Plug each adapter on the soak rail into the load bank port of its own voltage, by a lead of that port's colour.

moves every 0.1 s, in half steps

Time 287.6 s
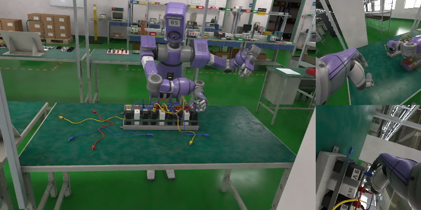C524 R563641560435534432572498431000t517536606i518557608m507546563r490543555e502618604 L647607633455589500502501600010t517470606i518436608m507456574r490460566e649608712

R498516504
R497516502
R497514502
R497516502
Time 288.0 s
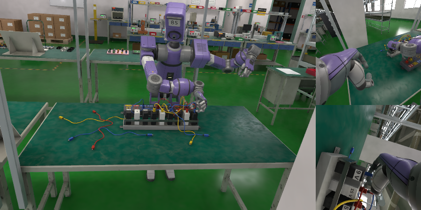C524 R563642560436534432572498431000t516536606i518557608m507546563r490543555e502619604 L647607633455589500502501600010t517470606i518436608m507456574r490460566e649608712

hold
R497516502
R495516503
hold
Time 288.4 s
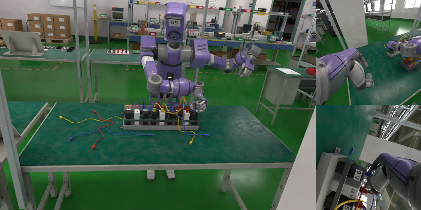C524 R563643560436534431572497431000t516536605i518557608m507546563r490543555e502619604 L647607633455589500502501600010t517470606i518436608m507456574r490460566e649608712

hold
R496508501501500502500t504517491i504482489
R497502499500500500500t504512494i503486492
R497498499t503509496i502489494
R498494501t502507497i502491496
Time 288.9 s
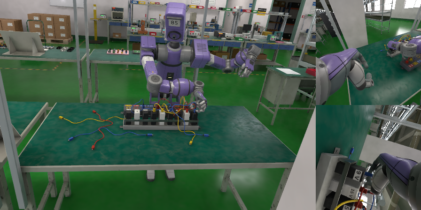C524 R563642560436535432572497431000t517536606i518557608m507546563r490543555e502619604 L647607633455589500502501600010t517470606i518436608m507456574r490460566e649608712

R497496499498500501500t501506498i501493497
Rt501505498i501494497
Rt501504498i501495497m500499501r500500501
Rt501503499r500499502
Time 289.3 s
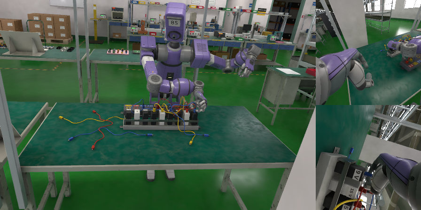C524 R563642560436534431572497431001t517535606i518558609m507545563r490543555e502619604 L647607633455589500502501600010t517470606i518436608m507456574r490460566e649608712

Ri501495498m500499502
R500498500t500503499i500496498m500499503r500499503
Rm500500503r500499503
Rt500503499m500500503
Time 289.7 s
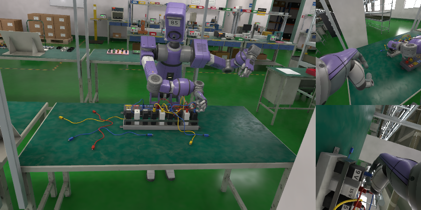C524 R563642560436534431572497431001t518535606i518558609m507544566r490542559e502619604 L647607633455589500502501600010t517470606i518436608m507456574r490460566e649608712

Rr500499502
Rt500501500i500499499m500500502r500499502
Rt500498500i500503499m499501503r500499504
Rt500495501i500506499m499501504r500499505
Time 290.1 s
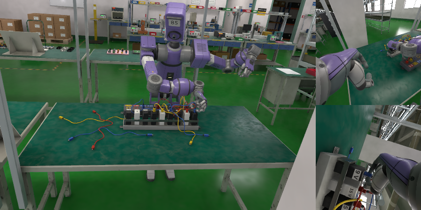C524 R563642560436534431572497431004t518533607i518560608m506545569r490541563e502619604 L647607633455589500502501600010t517470606i518436608m507456574r490460566e649608712

Rm500500502
Rt500497500m500500502
R501500502m500500502r500500501
R504490507m500499503
